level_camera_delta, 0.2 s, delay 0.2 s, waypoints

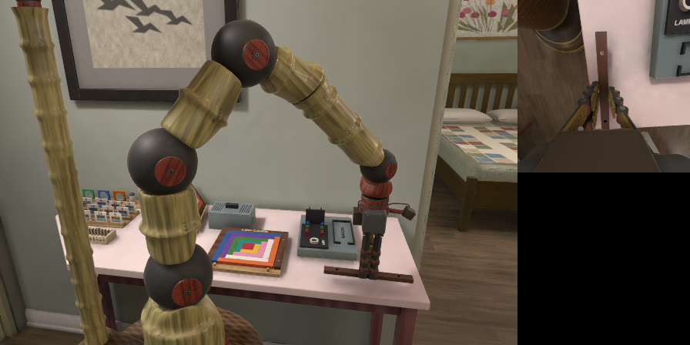R 272 539 783, 0 100 0, 22 0 98, 19. Base. Camera 596, 0 33 94, 100 1 0

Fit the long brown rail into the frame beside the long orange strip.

R370470530500501501494 B500500500
